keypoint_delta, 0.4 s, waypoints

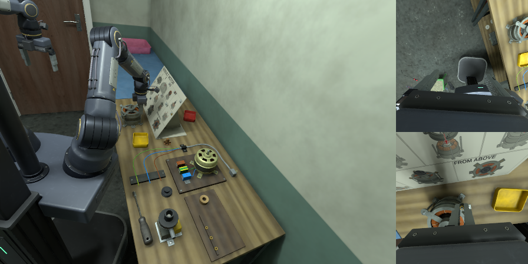R -217 686 999, 0 100 -1, 34 -1 -94, 9. L -627 440 885, 0 100 0, 100 0 -9, 110. Base. Camera 780, 11 61 78, 98 -18 0

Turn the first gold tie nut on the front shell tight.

R499500500521499490480500511 L500500500 B500500500
